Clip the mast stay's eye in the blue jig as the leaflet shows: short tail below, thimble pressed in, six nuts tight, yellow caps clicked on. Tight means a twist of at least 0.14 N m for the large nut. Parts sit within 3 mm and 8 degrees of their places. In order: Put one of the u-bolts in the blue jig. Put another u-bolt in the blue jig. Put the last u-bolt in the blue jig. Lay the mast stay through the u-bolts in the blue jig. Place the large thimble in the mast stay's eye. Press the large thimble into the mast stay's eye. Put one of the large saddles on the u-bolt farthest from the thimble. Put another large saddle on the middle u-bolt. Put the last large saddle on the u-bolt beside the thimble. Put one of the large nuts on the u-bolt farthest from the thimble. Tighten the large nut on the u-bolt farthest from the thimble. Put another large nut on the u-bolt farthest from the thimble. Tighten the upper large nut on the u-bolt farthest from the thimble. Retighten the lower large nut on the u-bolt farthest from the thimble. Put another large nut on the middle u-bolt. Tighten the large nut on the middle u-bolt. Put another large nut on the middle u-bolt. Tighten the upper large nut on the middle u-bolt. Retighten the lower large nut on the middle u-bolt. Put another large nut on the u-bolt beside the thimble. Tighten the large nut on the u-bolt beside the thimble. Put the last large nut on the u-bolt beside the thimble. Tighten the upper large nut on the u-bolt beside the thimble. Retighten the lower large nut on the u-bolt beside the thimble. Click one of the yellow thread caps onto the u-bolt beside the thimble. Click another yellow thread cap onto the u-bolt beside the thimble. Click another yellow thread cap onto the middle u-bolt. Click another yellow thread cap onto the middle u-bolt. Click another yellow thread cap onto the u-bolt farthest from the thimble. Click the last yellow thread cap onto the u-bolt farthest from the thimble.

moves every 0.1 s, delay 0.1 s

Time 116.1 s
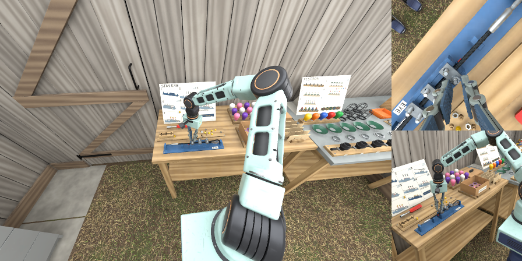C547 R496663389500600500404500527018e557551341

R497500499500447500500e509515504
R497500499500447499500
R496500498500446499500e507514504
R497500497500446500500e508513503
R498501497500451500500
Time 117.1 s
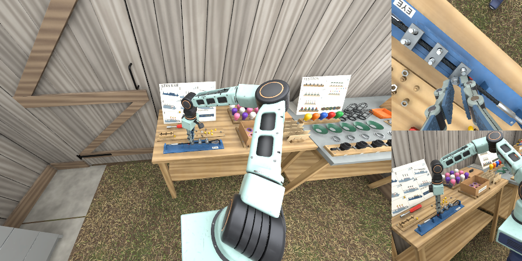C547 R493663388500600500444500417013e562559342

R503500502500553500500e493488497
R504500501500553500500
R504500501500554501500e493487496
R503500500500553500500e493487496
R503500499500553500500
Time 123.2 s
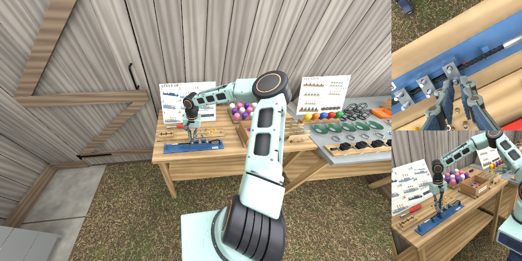C547 R496663389500600500406500533012e557551340

R503500498500549501500
R501500499500531500500
R500500500500507500510
R498500501500479500505
R498500502500457500500e510513504
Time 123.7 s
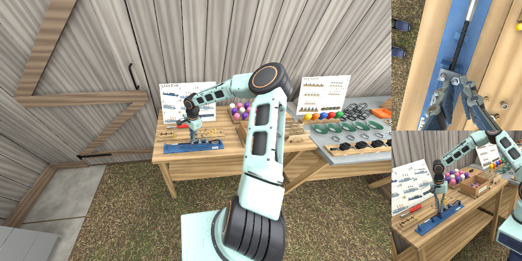C547 R497663388500600500434500575019e554547339

R497500502500449499500
R497500502500448499500e510516505
R497500500500447500500
R497500499500447500500e509514504
R496500499500446500500
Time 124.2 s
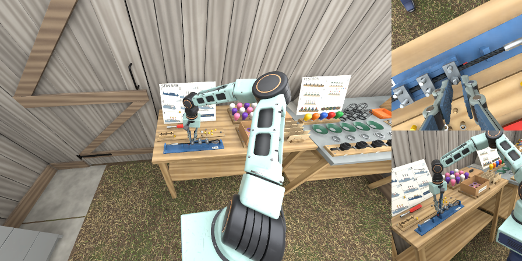C547 R495663389500600500401500488018e560555342

R496500499500446500500e507513503
R497500498501447499500e508513502
R498500497501450499500
R499500498500470500500
R500501499500493500491
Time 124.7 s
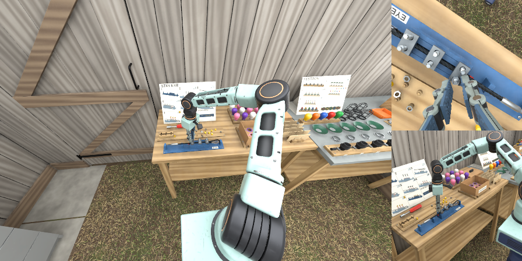C547 R493663388500600500452500412018e563561343

R501501501500521500500
R502500503500543500500e495493499
R502500503500553501500
R503500502500554501500
R503500502500553500496e493488497
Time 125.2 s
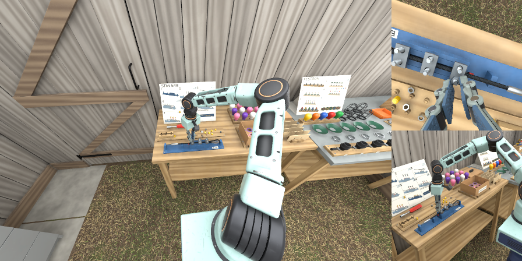C547 R494663388500600500411500454013e560556342

R503500501500553500504
R504500500500554501500e493487496
R504500500500554501500e493486496
R503499499500553500500e491486496
R502499498500549500500
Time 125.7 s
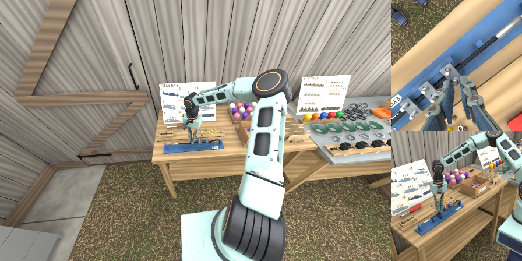C547 R496663389500600500409500542012e557551340

R501499499500532500500
hold
hold
hold
R499500502501478500510
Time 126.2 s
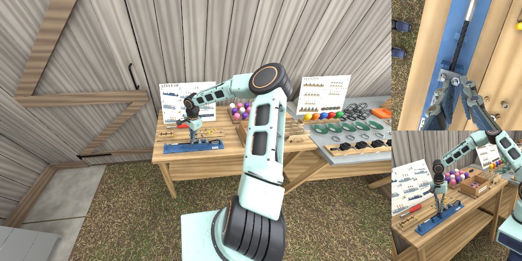C547 R497663388500600500439500579012e554547339

R498500502501455500505e511513504
R497499502500447500500
R497500501500446500500e510517505
R496500500500446500500
R496501499500446499500e508514504
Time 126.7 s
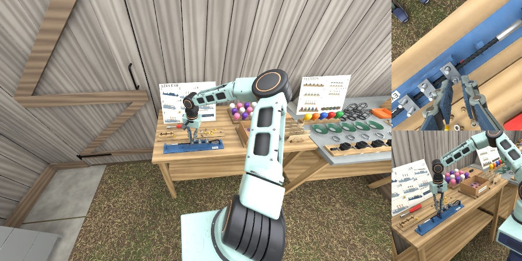C547 R496663389500600500400500507018e559554341

R497500499500447499500e507514504
R497500499500447500500
R497500498500447500500e506512503
R497501496500450500500
R499501498501469500500
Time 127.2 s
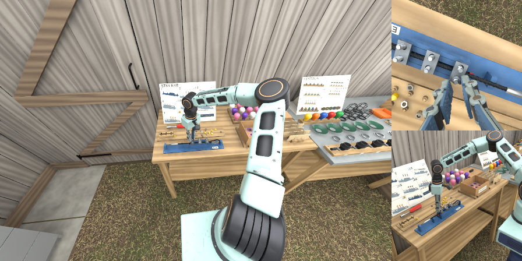C547 R494663388500600500441500419018e562561343

R500500500500493500491
R501499502500521500500e498498500
R502500502500543500500
R503500502500552500500e494489498
R503500502500553500500
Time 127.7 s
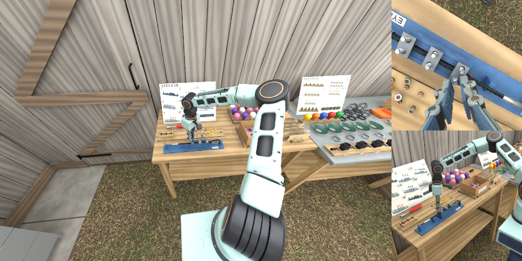C547 R494663388500600500423500437013e561558342

R503500502500554500495e493488497
R504500501500554500500
R504500500500552501500
R504500499500554501500e493486495
R503500498500554500500e492488496
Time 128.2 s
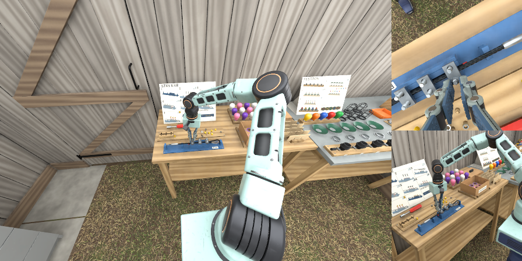C547 R496663389500600500406500533012e557551340

R502500498500549500500
R501500499500531500500
R500500500500507500510
R499500501500479500505
R498500502500458500500e510514505
